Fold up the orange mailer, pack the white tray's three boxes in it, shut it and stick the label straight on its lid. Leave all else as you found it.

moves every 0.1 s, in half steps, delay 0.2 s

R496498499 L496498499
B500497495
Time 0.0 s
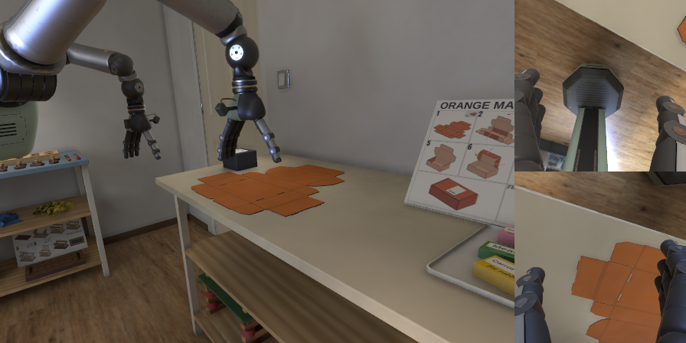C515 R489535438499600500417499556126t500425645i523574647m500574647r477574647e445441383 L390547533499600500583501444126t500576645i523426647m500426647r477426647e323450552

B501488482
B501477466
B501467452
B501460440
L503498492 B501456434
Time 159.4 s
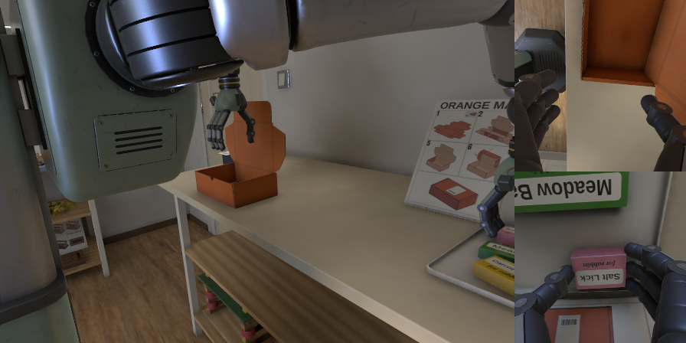C515 R617572386500600500441500581056t500462645i523535647m500536647r477536646e564473339 L478532475499600500579501561095t500557645i523444646m500444647r477444647e411441498

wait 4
R498496498
hold
hold
R496462499
R490426503
R474416513
R457430522
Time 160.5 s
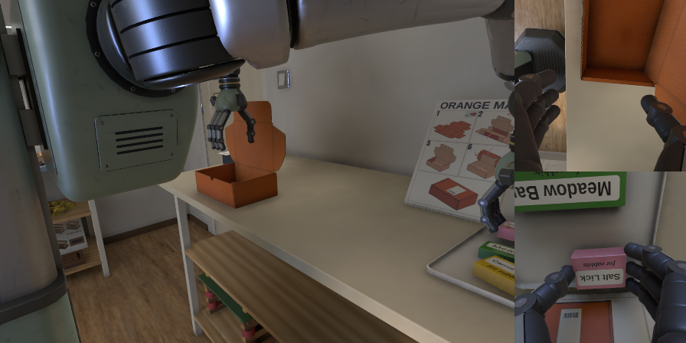C515 R617567386500600500441500581056t500462645i523535646m500535647r477535646e564472339 L478532475499600500579501561095t500557645i523444646m500444647r477444647e411441498

R437450534
R420472542
R411486545e498486502
R409492546e494476511
R409496546e493480519
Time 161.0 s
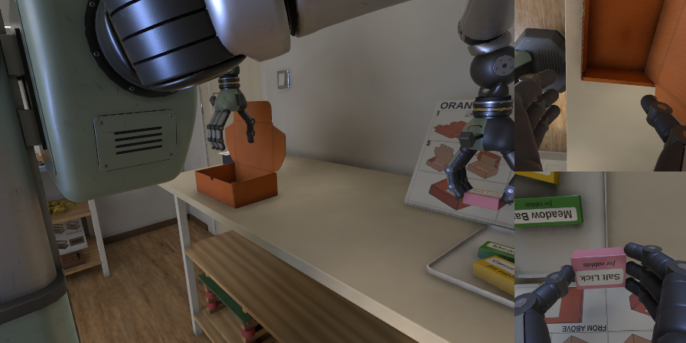C515 R598553396501600500441501581056t500462645i523535646m500535647r477535646e563461334 L478532476499600500579501561095t500557645i523444646m500444647r477444647e411441498

R407496544e495492522
R409494544e495494525
R409494544502500502500e494492531
R409494546e488482541
R409494544e486480546
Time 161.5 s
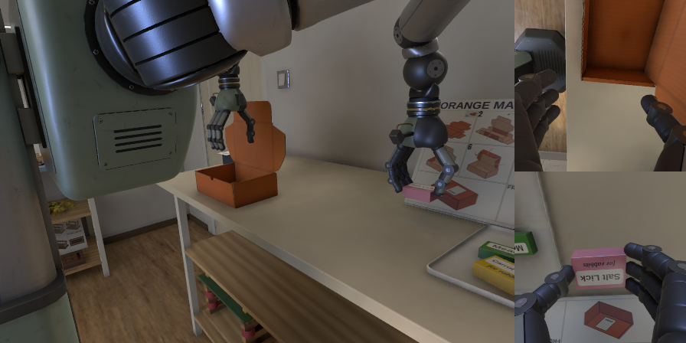C515 R574552409501600500441500581056t500462645i523535646m500535647r477535646e561457340 L478532476499600500579501561095t500557645i523444646m500444647r477444647e411441498

R409496544e485488548
R409496544
R409494544502498500500
R407494544
R407494544
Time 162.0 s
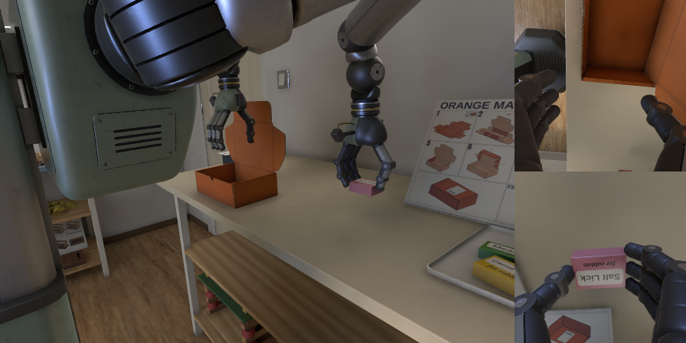C515 R551551420501600500441500581056t500462645i523535646m500535647r477535646e558454350 L478532476499600500579501561095t500557645i523444646m500444647r477444647e411441498

R414496541500500502500
R446496523e483498538
R483498506
hold
hold
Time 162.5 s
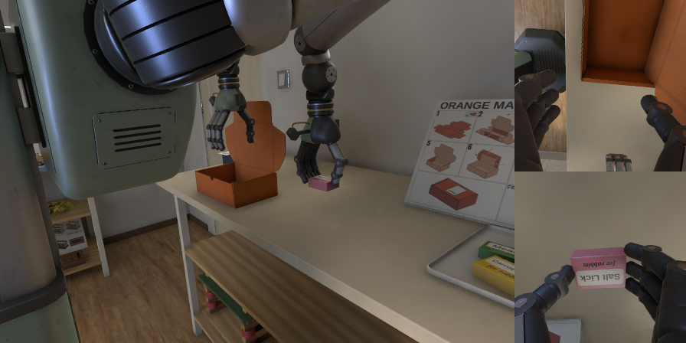C515 R532551430501600500441501581056t500462645i523535646m500535647r477535646e553454364 L478532476500600500579500561095t500557645i523444646m500444647r477444647e411440498

hold
hold
hold
R501498496
hold
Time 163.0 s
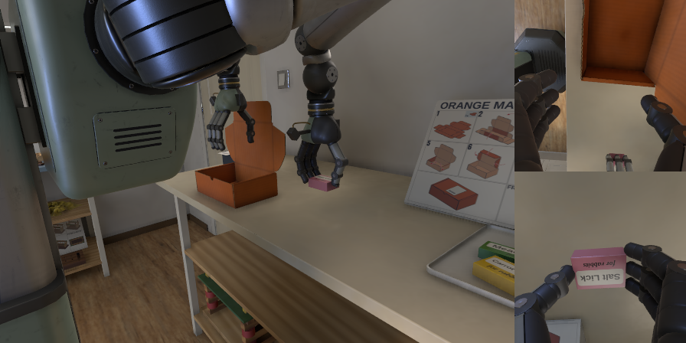C515 R532551430500600500441500581056t500462645i523535646m500535647r477535646e553454364 L478532476499600500579501561095t500557645i523444646m500444647r477444647e411440498

hold
hold
hold
B500502500
B500510500
B500520499
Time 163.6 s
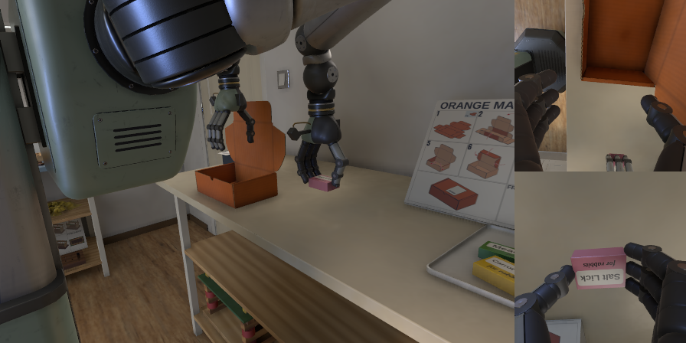C515 R533551430500600500441500581056t500462645i523535646m500535647r477535646e553454364 L478532476499600500579501561095t500557645i523444646m500444647r477444647e411440498

R496498503 B499530499
B499540499
B499548499
B499554499
B499559499
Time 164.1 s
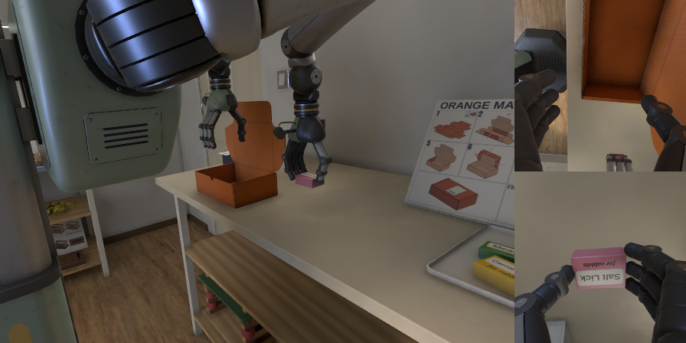C515 R524551441500600500441500581056t500462645i523535646m500535647r477535646e545454373 L469532487499600500580501560095t500557645i523444646m500444647r477444647e403440508

B499562499
B499562499
B499562499
B499560499
B499555499
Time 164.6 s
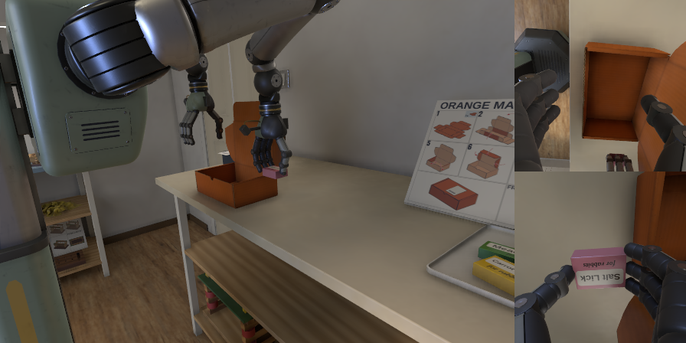C515 R503551467500600500441500581056t500462645i523535646m500535647r477535646e525454398 L449532514500600500580501560095t500557645i523444646m500444647r477444647e384440534

B499550499
B499543499
B500535499
B500526499
B500515500
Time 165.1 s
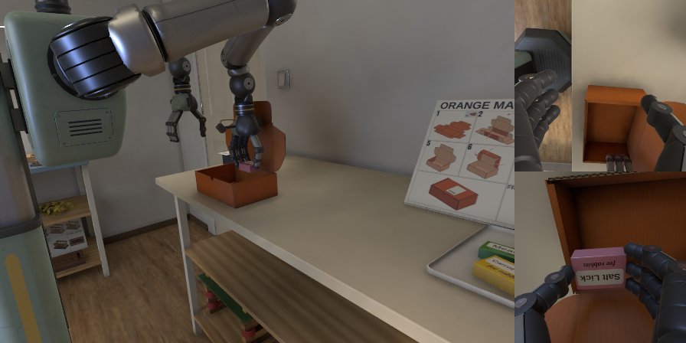C515 R486551489500600500442500581056t500462645i523535646m500535647r477535646e508454420 L432532535500600500580501560095t500557645i523444646m500444647r477444647e367440557

hold
hold
R506534503502498500500 B500500500
R508568513500496500500
R502576512
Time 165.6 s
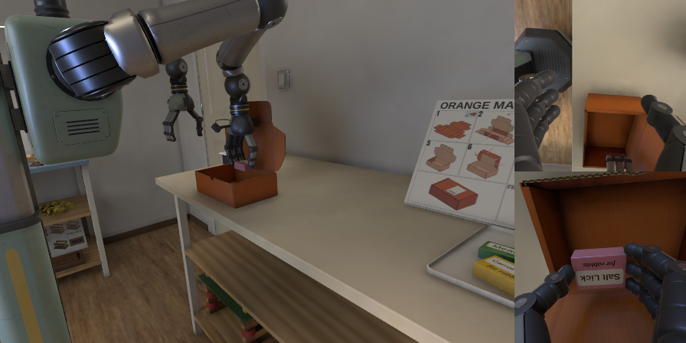C515 R484551493500600500442500581056t500462645i523535646m500535647r477535646e503454426 L429532539499600500580501560095t500557645i523444646m500444647r477444647e362440563

R499568506
R498558498
R501544494
R501524494
hold
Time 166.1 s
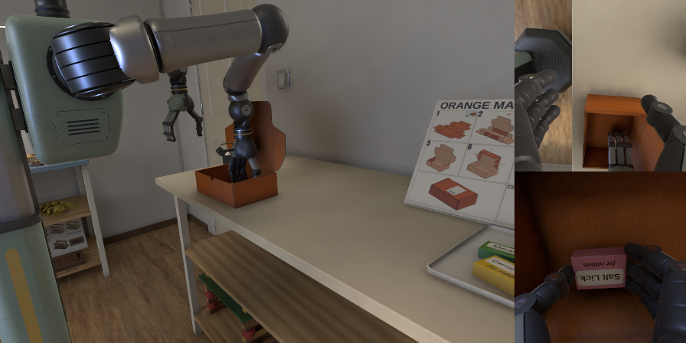C515 R484572495500600500440500580056t500462645i523535646m500535647r477535646e504467432 L429532540500600500580501560095t500557645i523444646m500444647r477444647e362440563

hold
hold
Rt500505500i500497500m500497500r500498500
Rt500501500i500500501m500500501r500500501
Rt500499500i500501500m500501500r500501500
hold
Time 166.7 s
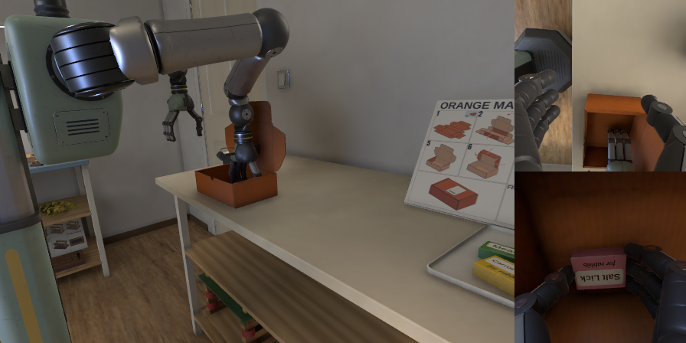C515 R484572495500600500440500580057t500462645i523535647m500536647r477536646e504468432 L429532540500600500580501560095t500557645i523444646m500444647r477444647e362440563

Rt500499500i500501500m500501500r500501500
Rt500499500i500502500m500502500r500502500
Rt500495500i500505500m500505500r500505500
Rt500494500i500506500m500506500r500505500
Rt500495500
Rt500498500
hold
Rr500501500
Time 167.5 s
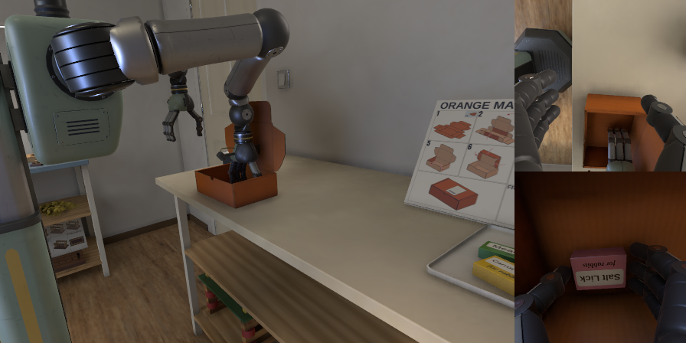C515 R484573495500600500440500580070t500456645i523542647m500543647r477542647e504468432 L429532540499600500580501560095t500557645i523444646m500444647r477444647e362440563

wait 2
R498474498e498482498
R499430496e498454488
R496404487e499442476
R492402473e501442466
R502424452500502500500e507452450
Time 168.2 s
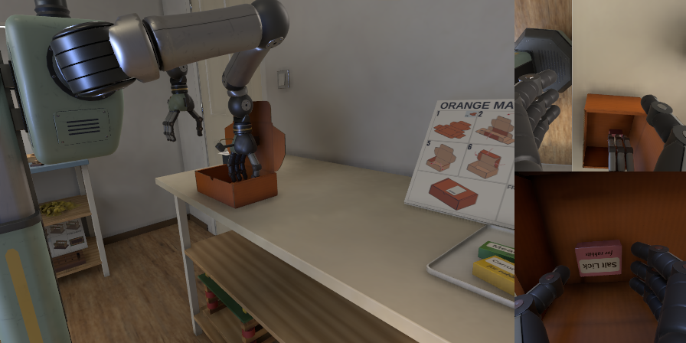C515 R484560494500600500440500580070t500456645i523542647m500543647r477542647e504460429 L429532540499600500580501560095t500557645i523444646m500444647r477444647e362440563

R528460429500506500500e513456431
R546486413500508502500e517470418
R551494410500510502500e520488412
R551494410500510500500
R551492410498510500500
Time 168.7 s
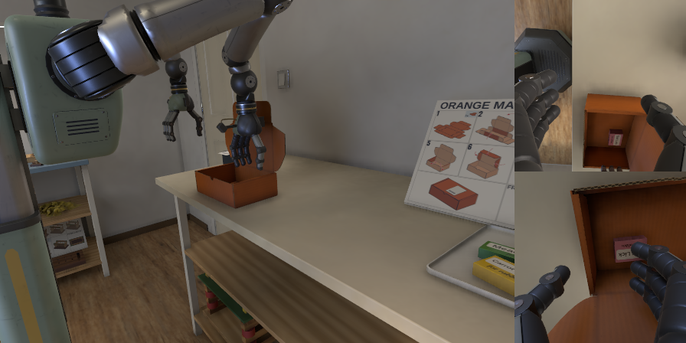C515 R490550478500600500444500583070t500456645i523542647m500543647r477542647e506450414 L429532540500600500580501560095t500557645i523444646m500444647r477444647e362440563

R551492410498510500500
R550492414500508500500e502504411
R556496417500508500500e497504417
R561498421498510500500
R567502424498510498500
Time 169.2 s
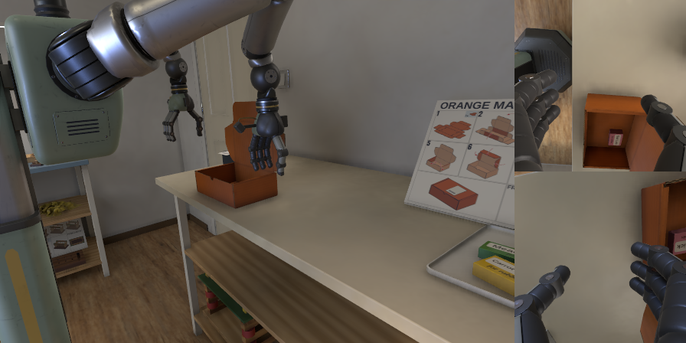C515 R504548454499600501452499587070t500456645i523542647m500543647r477542647e509451387 L429532539499600500580501560095t500557645i523444646m500444647r477444647e362441563

R572506429498510498500
R574506431498510500500
R574506433500510500500e491514458
R574506431500508500500e491510462
R574506431498508498500
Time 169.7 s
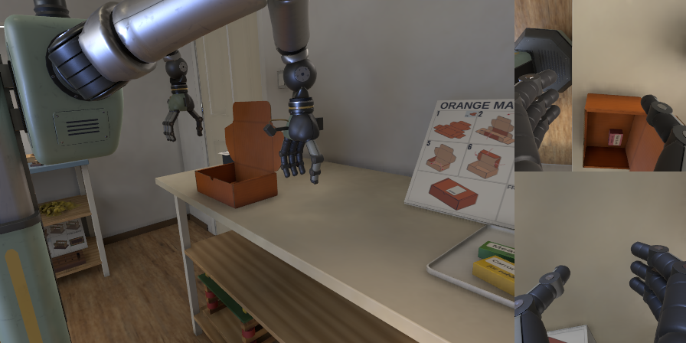C515 R523549435499600500460499592070t500456645i523542647m500543647r477542647e508455368 L429532539499600500580501560095t500557645i523444646m500444647r477444647e362440563

R574506431498510498500
R571506435498510498500
R555504449500508498500
R526502475
hold
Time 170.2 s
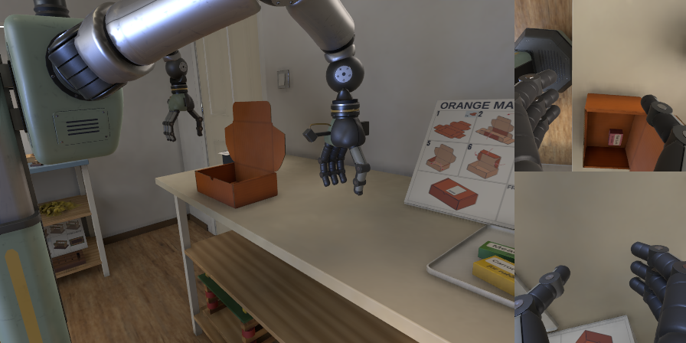C515 R544552417500600500468499595070t500456645i523542647m500543647r477542647e506459358 L429532539499600500580500560095t500557645i523444646m500444647r477444647e362440563

R496496501498500500500
hold
hold
hold
hold
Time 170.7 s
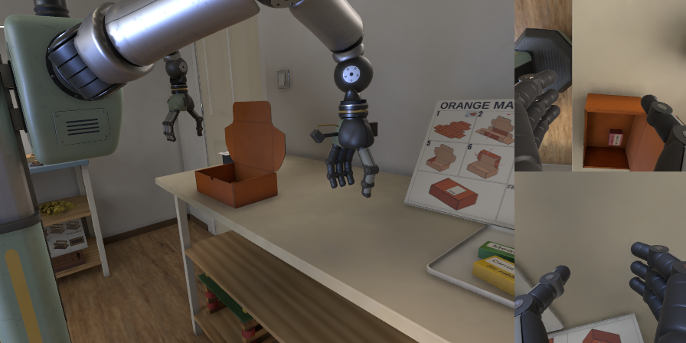C515 R546552415500600500469500595070t500456645i523542647m500543647r477542647e505460358 L429532539499600500580501560095t500557645i523444646m500444647r477444647e362440563

R496498501
hold
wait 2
B500497500
B500490500
B500479501
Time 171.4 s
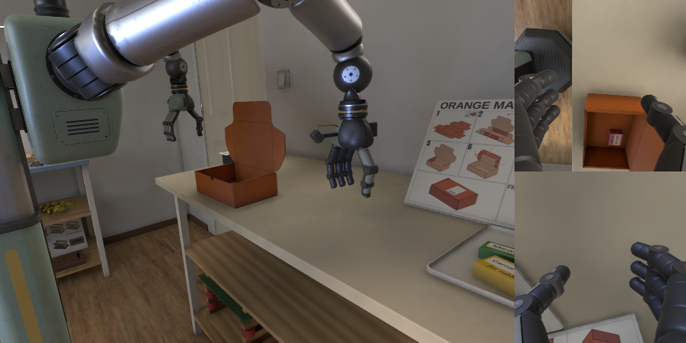C515 R545552416500600500469500595070t500456645i523542647m500543647r477542647e505460358 L429532539499600500580501560095t500557645i523444646m500444647r477444647e362440563

B500467501
B500457501
R503502492 B501449501
B501443502
B501439502
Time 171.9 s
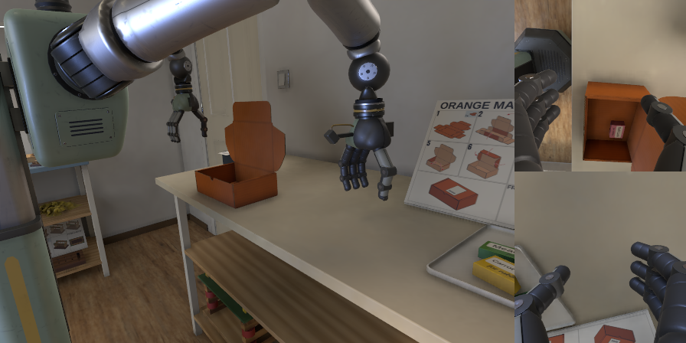C515 R553552406500600500469500595070t500456645i523542647m500543647r477542647e514460347 L436532529500600500580500560095t500557645i523444646m500444647r477444647e370440552

B500438502
B500437502
B500440502
B501443501
B501450501
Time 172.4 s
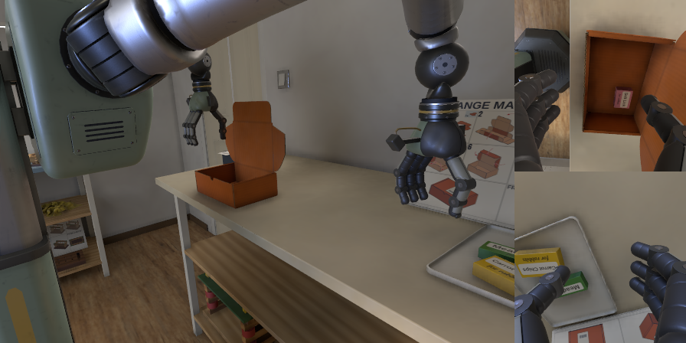C515 R576552378500600500468500595070t500456645i523542647m500543647r477542647e539460317 L458532500499600500579501561095t500557645i523444646m500444647r477444647e393440521

B501458501
B500467501
B500477501
B500489501
hold
